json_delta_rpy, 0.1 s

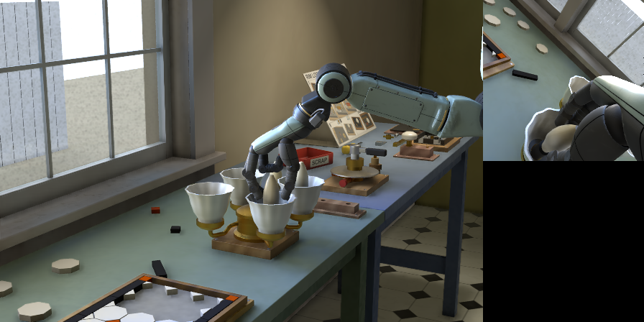R 507 -81 957, -1 0 -100, 92 -39 -1, 36, tips 19 29 149, 31 84 150, 8 83 150, -13 48 79. Base. Camera 712 1388 1377, -9 -97 -23, -100 10 0

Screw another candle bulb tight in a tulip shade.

{"arm": {"rotation": {"roll": 0.0, "pitch": -0.1, "yaw": 5.7}, "grip": 0.32}}
